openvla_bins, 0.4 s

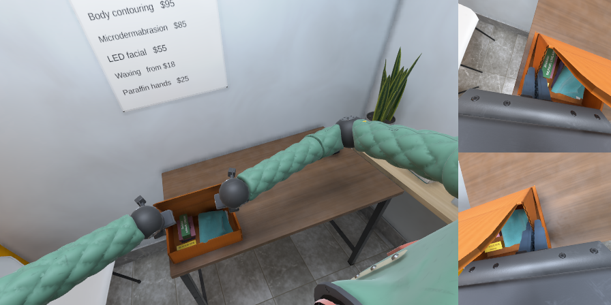R 2 191 830, -6 34 94, 97 -20 13, 3. L -240 263 790, -6 34 94, 92 -35 18, 3. Base. Camera 856, -12 -76 -64

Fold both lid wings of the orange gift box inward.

132 141 129 147 122 130 8 132 141 129 148 122 133 10 128 128 128
